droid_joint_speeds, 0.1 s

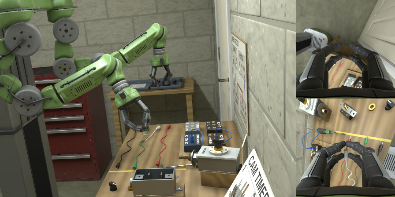R joints -24 -59 91 79 116 112 -28, 444 -161 141, 45 -30 -84, -89 -23 -39, 0, tips 18 -6 146, 18 7 146, -18 13 146, -18 -11 146. L joints 23 -11 87 41 66 -161 -114, 466 386 177, -3 8 -100, 94 34 0, 16, tips 18 16 147, 18 -16 147, -18 -16 147, -18 17 147. Torso joints 762. Base. Camera 649 -1298 544, -15 96 -25, 99 12 -10

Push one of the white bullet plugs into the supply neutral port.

[0.36, 0.50, 0.14, -0.86, 0.01, 0.51, -0.35, 1.00, 0.000, 0.000, 0.000, 0.000, 0.000, 0.000, 0.000, 0.000, 0.000, 0.000, 0.000, 0.000, 0.00, 0.00, 0.00, 0.00, 0.00, 0.00, 0.00, 0.87, 0.000, 0.000, 0.000, 0.000, 0.000, 0.000, 0.000, 0.000, 0.000, 0.000, 0.000, 0.000, 0.000, 0.000, 0.000, 0.00]
